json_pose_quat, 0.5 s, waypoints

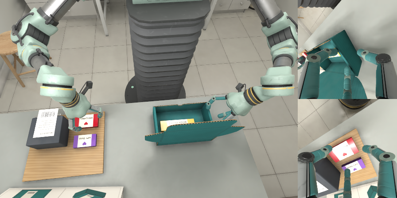R 443 -362 73, 0 1 -100, 86 52 0, 86, tips 0 -51 147, 44 25 146, -44 26 147. L 485 159 77, 1 -48 -88, -1 88 -48, 58, tips 0 37 146, 32 -18 146, -32 -18 147. Base. Camera 708 -139 697, -46 5 -89, 10 100 1
{"right": {"position": [0.443, -0.362, 0.073], "rotation": [0.001, -0.492, -0.870, -0.003], "gripper": 0.086, "thumb": [0.000, -0.051, 0.147], "index": [0.044, 0.025, 0.146], "middle": [-0.044, 0.026, 0.147]}, "left": {"position": [0.485, 0.159, 0.077], "rotation": [0.002, -0.003, 0.969, -0.248], "gripper": 0.058, "thumb": [0.000, 0.037, 0.146], "index": [0.032, -0.018, 0.146], "middle": [-0.032, -0.018, 0.147]}, "base": [0.000, 0.000, 0.000]}

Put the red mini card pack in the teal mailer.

{"right": {"position": [0.443, -0.361, 0.069], "rotation": [-0.001, -0.493, -0.870, -0.002], "thumb": [0.000, -0.051, 0.146], "index": [0.044, 0.026, 0.146], "middle": [-0.044, 0.026, 0.146]}, "left": {"position": [0.484, 0.160, 0.071], "rotation": [0.002, -0.003, 0.971, -0.241], "gripper": 0.056, "index": [0.031, -0.015, 0.147], "middle": [-0.034, -0.016, 0.147]}, "base": [0.000, 0.000, -0.001]}
